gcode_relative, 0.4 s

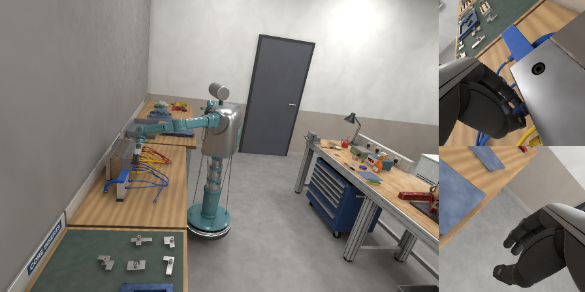R 273 -504 238, 0 0 -100, 35 -94 0, 28, tips 15 25 125, 21 69 125, 4 68 125. L 467 622 158, 7 -1 -100, 41 -91 4, 10, tips 12 -33 124, 20 -58 126, 2 -57 126. Base. Camera -358 2105 989, 15 -92 -36, -97 -22 14

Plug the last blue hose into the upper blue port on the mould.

T1 G91 G1 X0.0 Y0.0 Z0.0 A0.0 B0.0 C0.0 S27.7
T2 G91 G1 X-0.1 Y-0.3 Z-0.3 A0.0 B0.0 C0.0 S0.0
T2 M100 (thumb) -3.4 19.1 12.9
T2 M100 (index) 0.7 -14.8 8.3
T2 M100 (middle) -0.6 -10.3 4.4
